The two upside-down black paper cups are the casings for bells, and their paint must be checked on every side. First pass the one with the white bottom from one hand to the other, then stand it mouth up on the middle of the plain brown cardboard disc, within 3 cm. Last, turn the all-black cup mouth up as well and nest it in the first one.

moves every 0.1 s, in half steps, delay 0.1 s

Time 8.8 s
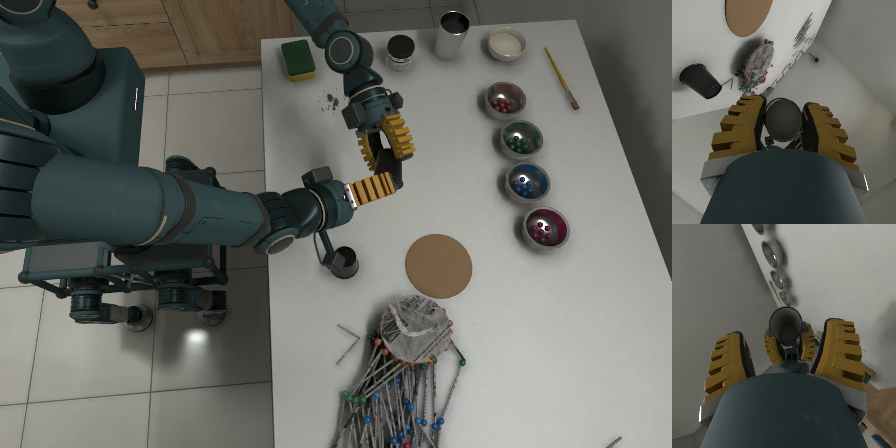C567 R514668336575548546443582508071e434575294 L525674355537534414557418492038e451641459

R525520513
R533524518502500500500
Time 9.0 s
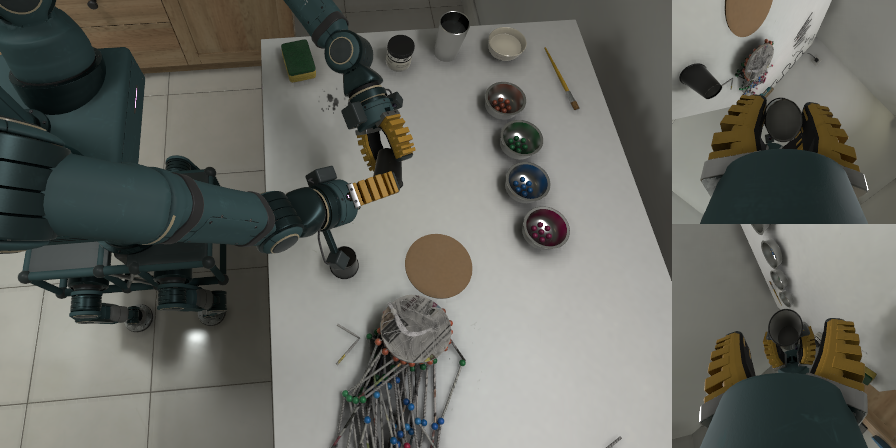C567 R517670337575548546443582508069e436578294 L525674355537534414557418492038e451641459

R533524520
R525518515
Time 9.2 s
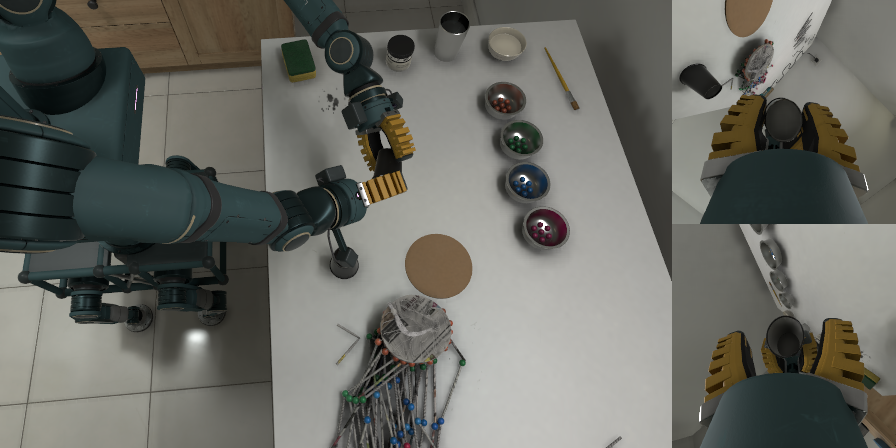C567 R520673339575547546443582508069e440581295 L525674355537534414557418492038e451641459

R519512511500500500497
R512508507
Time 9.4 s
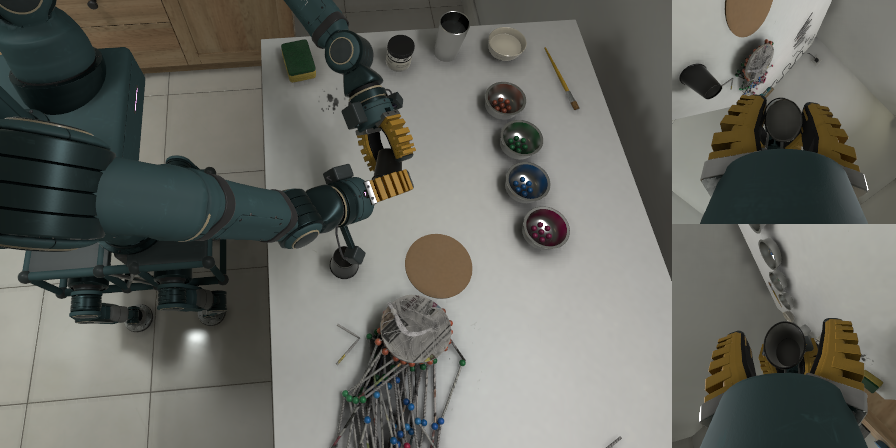C567 R522674341575547546443582508067e442582296 L525674355537534414557418492038e451641459

R508504504
hold
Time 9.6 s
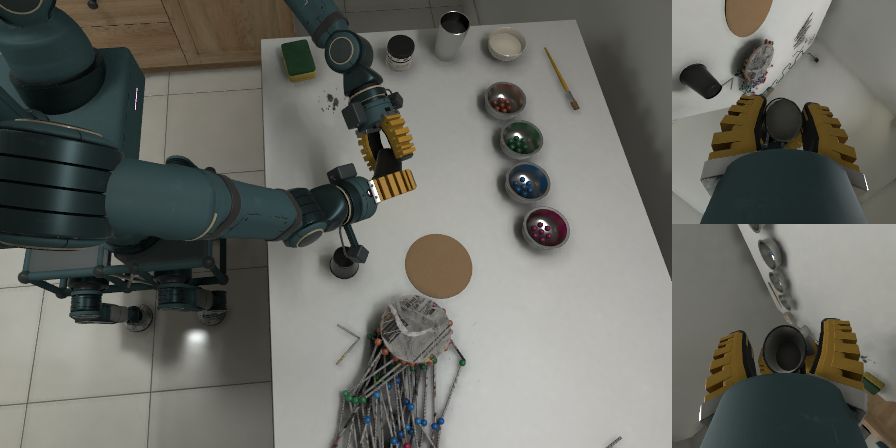C567 R523675341575547546443582508067e442583297 L525674355537534414557418492038e451641459

hold
R500500500500500500478
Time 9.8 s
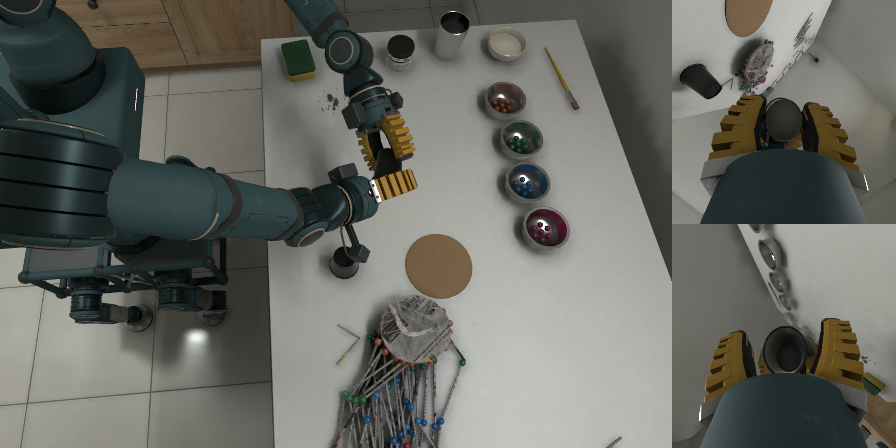C567 R523675341575547546443582508067e442583297 L525674355537534414557418492038e451641459

hold
hold
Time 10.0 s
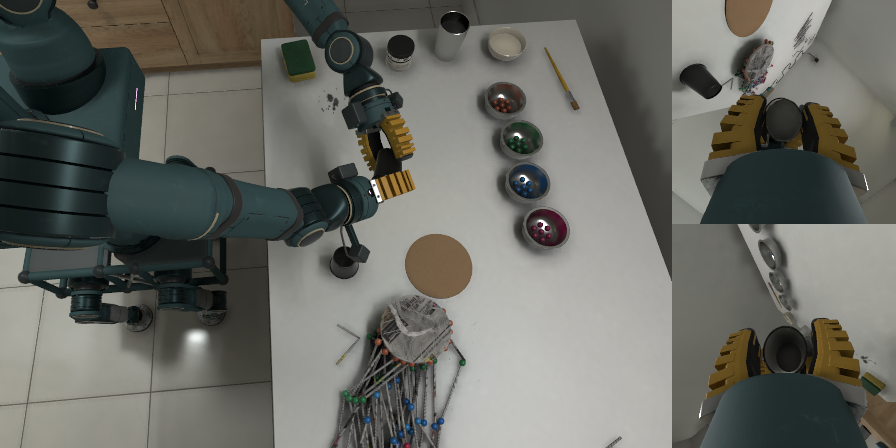C567 R524675341575547546443582508047e442583297 L525674355537534414557418492038e451641459

hold
hold
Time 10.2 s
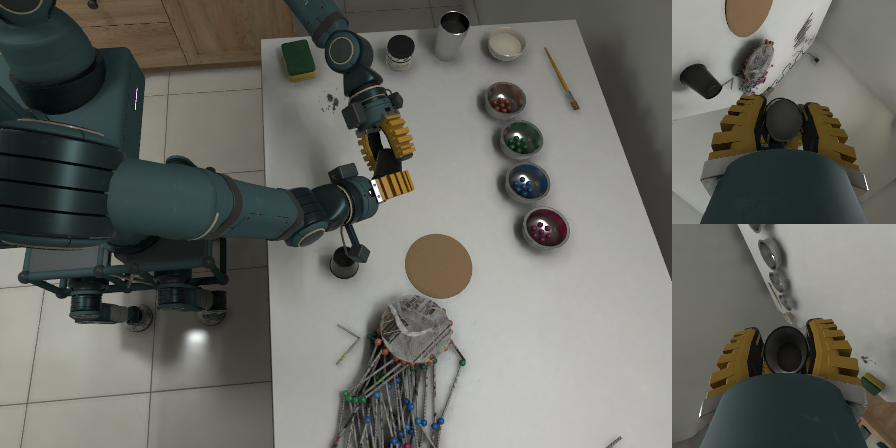C567 R524675341575547546443582508047e442583297 L525674355537534414557418492038e451641459

R498500500500500500497
hold
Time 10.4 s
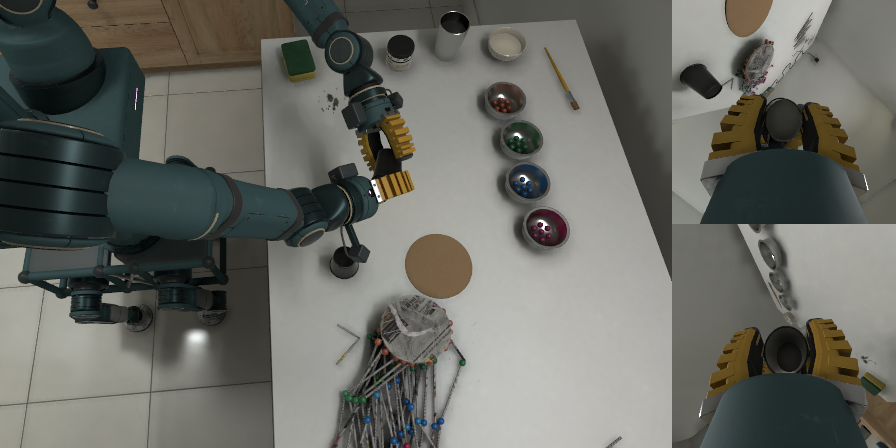C567 R523675341575547546443582508047e442583297 L525674355537534414557418492038e451641459

hold
hold
L500500500498498500523
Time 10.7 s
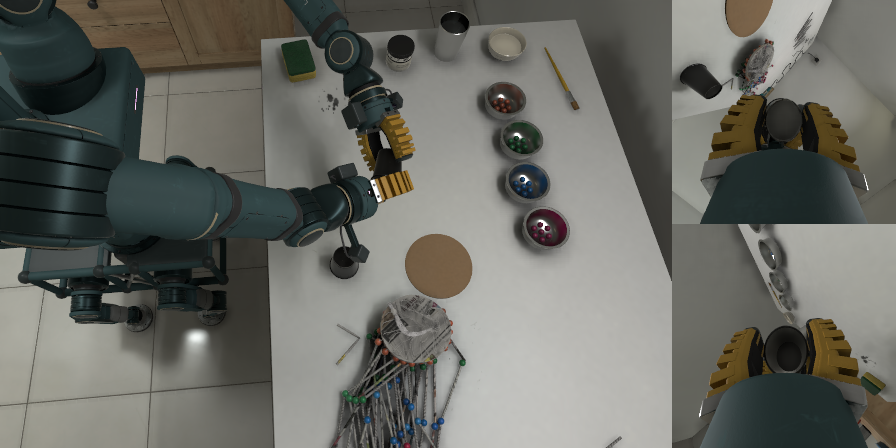C567 R523675341575547546443582508047e442583297 L525674355537534414557418492038e451641459

hold
L500500500500500500500
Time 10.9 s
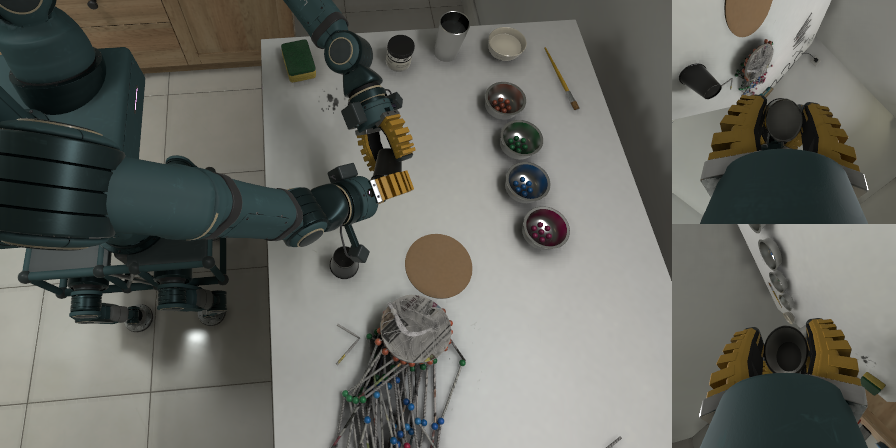C567 R523675341575547546443582508047e442583297 L525674355537534414557418493038e451642459

hold
hold
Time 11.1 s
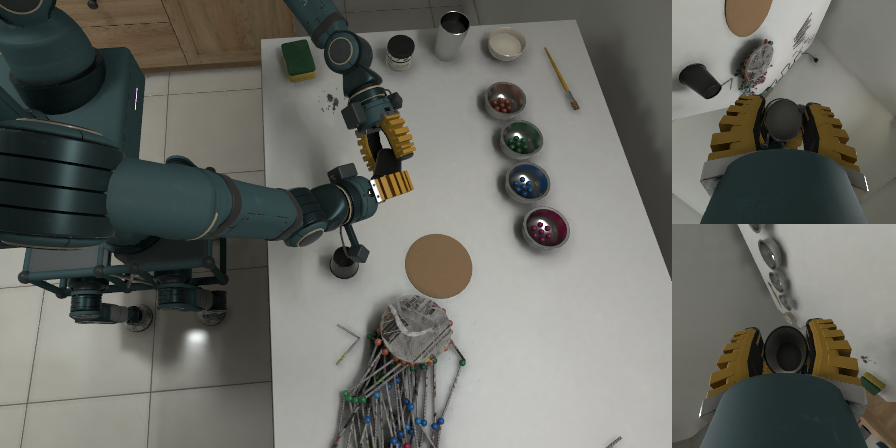C567 R523675341575547546443582508047e442583297 L525674355537534414557418493060e451642459

hold
R503502490498498500500 L495498512
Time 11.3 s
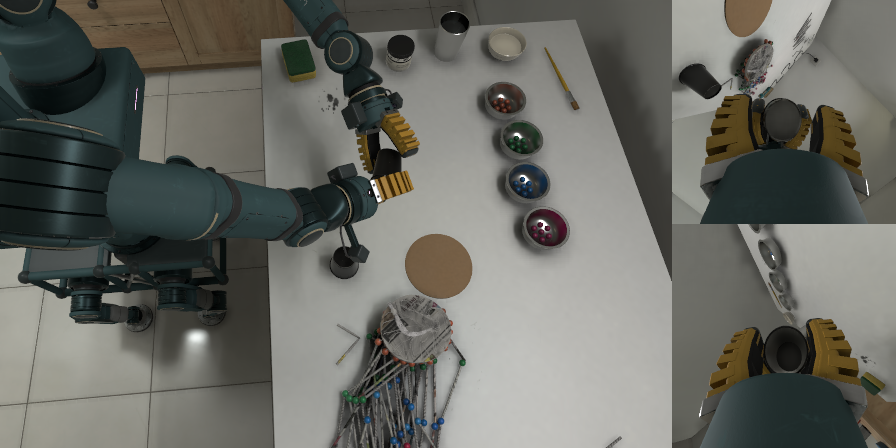C567 R523675341575547546443582508047e442583297 L525674355537534414557418493061e451642459

R505504472494496498500 L488492531
R512506463484494495500 L482490541504504492500
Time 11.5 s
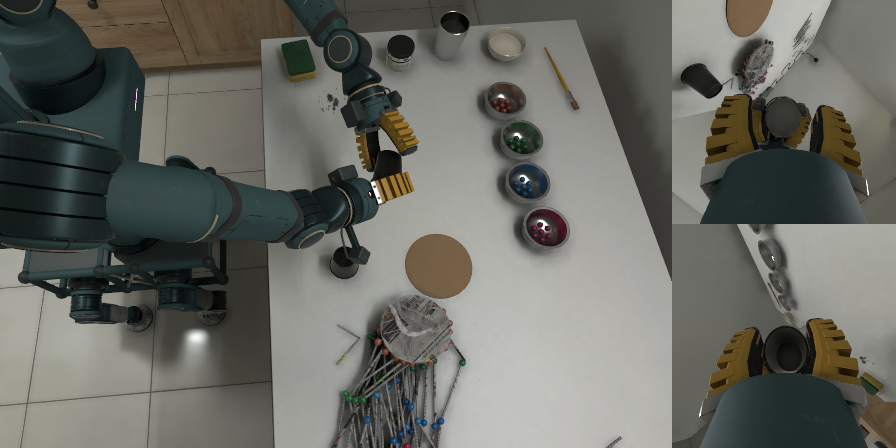C567 R524675338575548546444582506047e442584295 L524673358537534414557418493061e449641462

R520508469474490493500 L476494537511512481500
R525512477468486490500 L475500525515516473500
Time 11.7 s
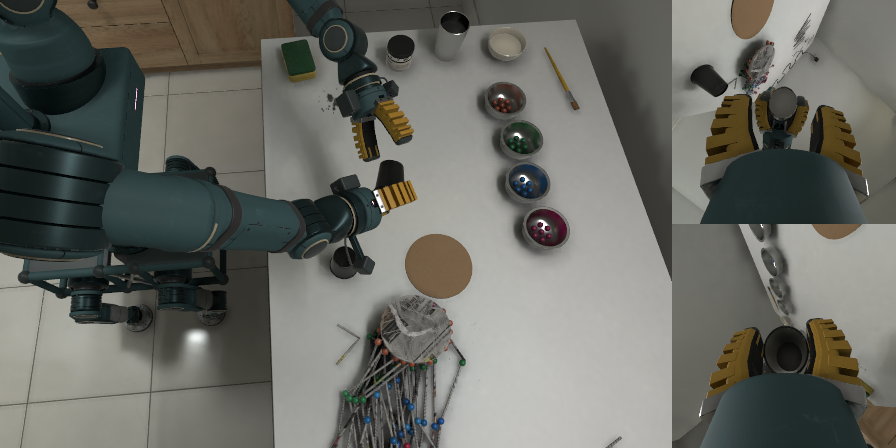C567 R526676335574550545446584497047e442584295 L521672362536535413551415488061e447641466

R527514481465484488500 L477506515515518471500
R525512485465484488500 L480508505515518471500
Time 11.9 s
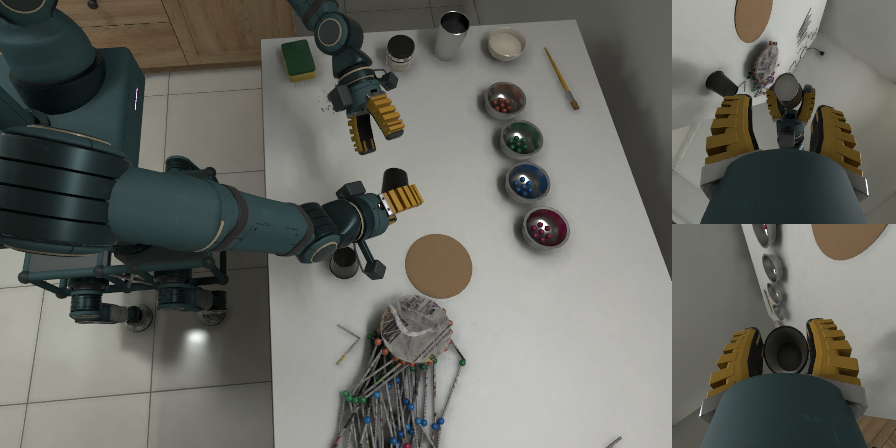C567 R529678333574552543450585482048e444585297 L519673364535536413541411479061e445641468

R525510487466486490500 L480510503516518469500
R525512487466486490500 L480510503518518469500
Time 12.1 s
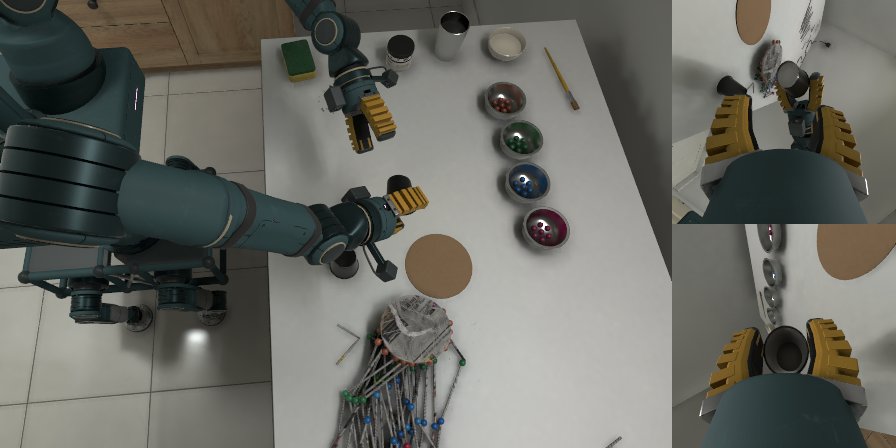C567 R532679331573555539456583466048e445585299 L516674365533537413525408470061e445643469

R525512489467486488500 L480510499517516471500
R527510489465486488500 L480510497515516471500
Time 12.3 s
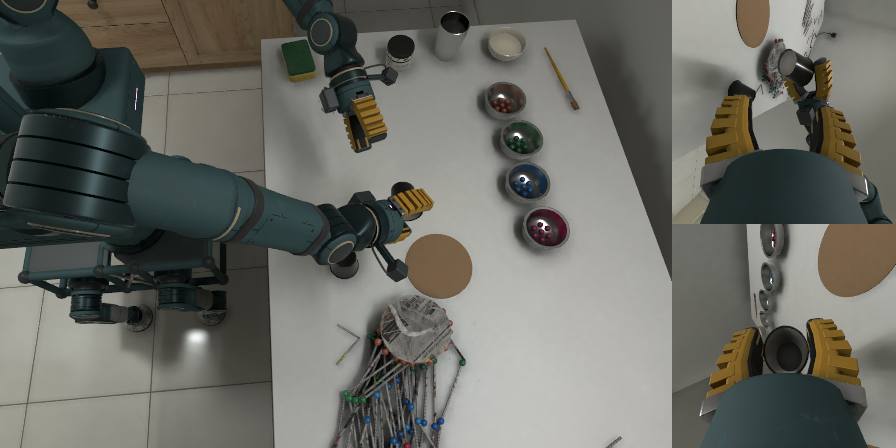C567 R535680330574557536462580453048e447586302 L514675364532540414513408463061e444642470

R527510489464484490500 L480510497515518471500
R527512489466484490500 L480512497517518471500
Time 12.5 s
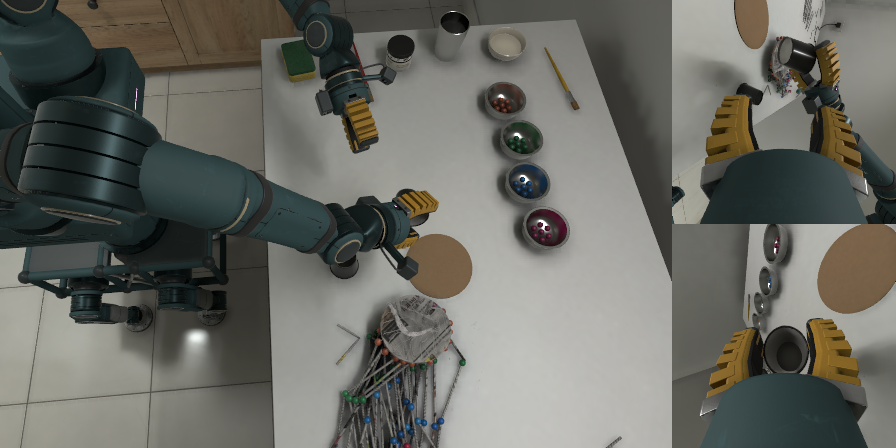C567 R537681329574558534466575443048e449587305 L512676364531541414503409458061e444643470

R527512489467486488500 L482512495517516471500
R526512491465486488500 L480512495515516471500
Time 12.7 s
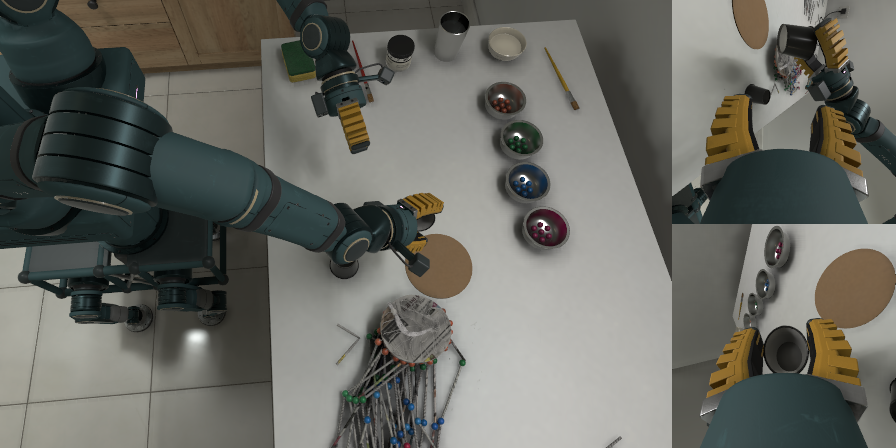C567 R540683328574559531473569433048e450588309 L510677364530543415491413452061e444642471

R526510493467486488500 L482510495515518471500
R524514491466486490500 L482512495515518471500
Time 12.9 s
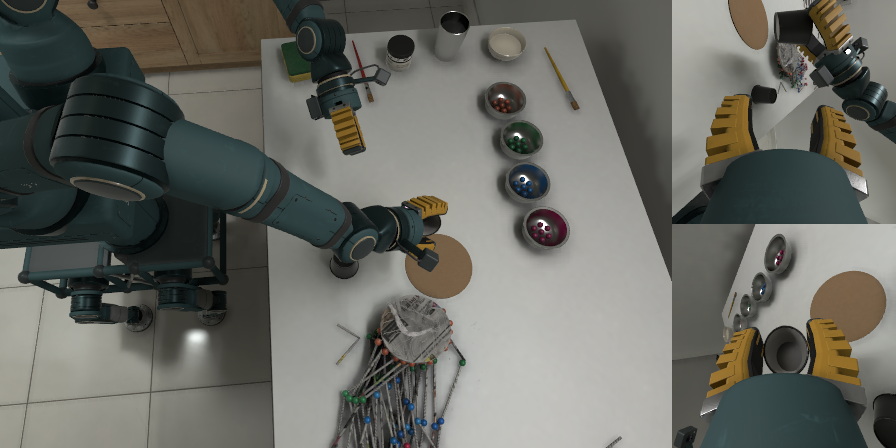C567 R543684327575560527480561423048e452589313 L508679363530544415478417449061e443642471

R525516489464486490500 L480512491517518471500
R524514491467486488500 L482512493517516471500
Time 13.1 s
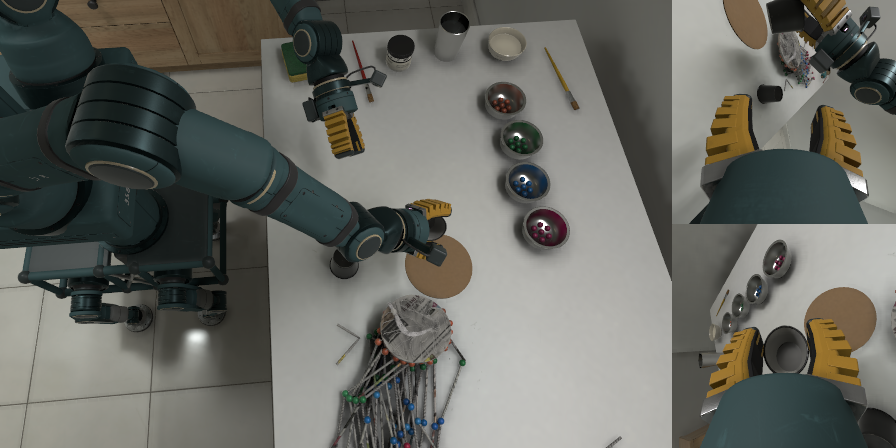C567 R545686326576561523486551415048e454591317 L506680362529546416466423446061e444641471

R524516491467484488500 L482512493515516471500
R525518489464484490500 L482512493515518471500e500494496
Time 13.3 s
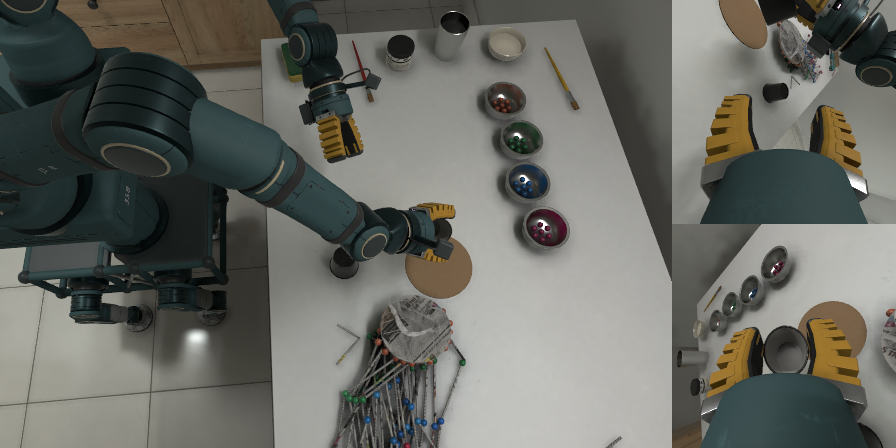C567 R549688325578560520495537407048e456593321 L504682361529549418451433443061e444639470

R522518491467486488500 L482512493517518471500e504488496
R520520495467486488500 L484512493515516471500
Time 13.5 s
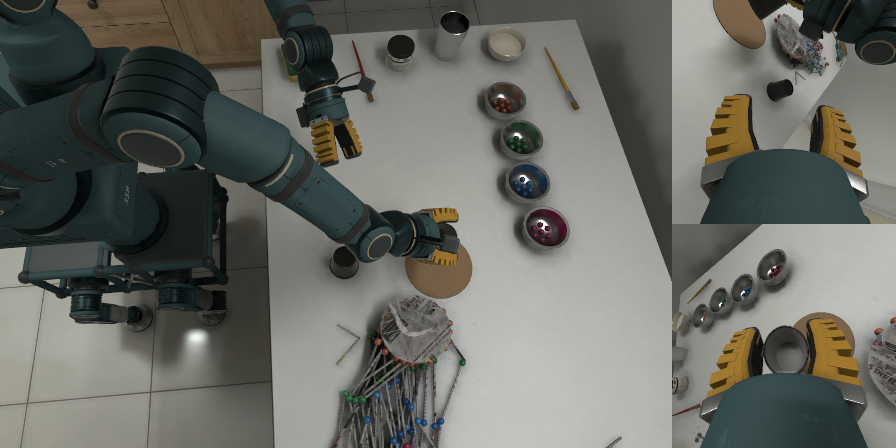C567 R551690324579559517502525403048e458596326 L502683361529551419441443443061e444638470

R518526493464486490500 L482514491515516471500
R518526493469486488500 L484512491515516471500
